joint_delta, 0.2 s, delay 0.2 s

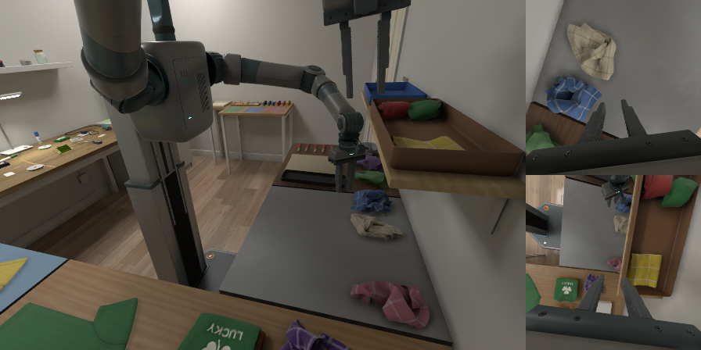R joints 134 37 -120 93 -61 81 -43, 635 -240 1293, 14 3 -99, 99 0 14, 43. L joints 81 26 -104 88 -99 72 9, 634 127 864, 1 0 -100, -83 -56 -1, 37. Torso joints 793. Camera 591 -768 1377, -27 85 -46, 96 28 -5

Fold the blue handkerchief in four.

R457607504617535426511500 L485492497459496485464500
